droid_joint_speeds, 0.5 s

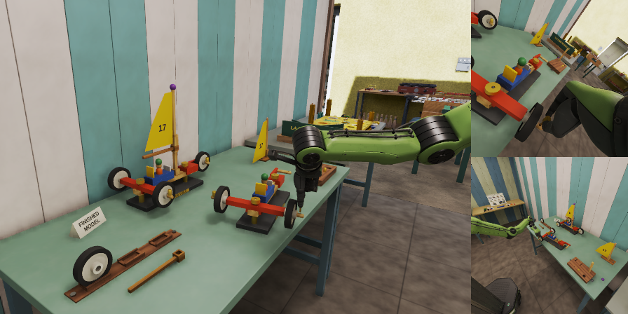R joints 26 41 59 -107 110, 400 -594 120, -3 -2 -100, -72 -70 4, 2, tips 15 35 124, 16 58 125, 7 45 63, -10 44 56. Torso joints 742. Base. Camera 911 29 493, -42 -86 -31, -90 43 3

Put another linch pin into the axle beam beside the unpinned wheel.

[-0.03, -0.01, -0.02, 0.08, -0.03, 1.00, 0.000, 0.000, 0.000, 0.000, 0.000, 0.000, 0.000, 0.000, 0.000, 0.000, 0.000, 0.000, 0.000, 0.000, 0.000, 0.000]
